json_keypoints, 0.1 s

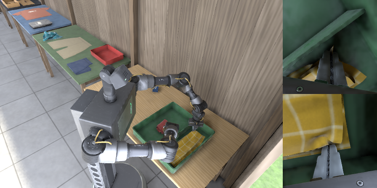R 384 132 27, 2 3 -100, -53 -84 -4, 2. L 563 397 28, 3 4 -100, 99 13 4, 2. Base. Camera 416 -640 1252, -22 72 -66, 95 30 1
{"right": {"points": [381.4, 127.5, 146.9, 390.2, 140.8, 27.5, 378.6, 122.6, 26.6]}, "left": {"points": [559.6, 392.9, 148.2, 574.3, 398.9, 28.8, 552.2, 395.9, 28.0]}, "base": [0.0, 0.0, 0.000]}

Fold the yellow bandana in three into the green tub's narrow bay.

{"right": {"points": [383.0, 127.7, 146.7, 391.2, 140.3, 27.2, 380.5, 123.4, 26.4]}, "left": {"points": [560.1, 392.9, 147.8, 573.8, 398.8, 28.3, 553.4, 396.1, 27.6]}, "base": [0.1, 0.0, 0.000]}
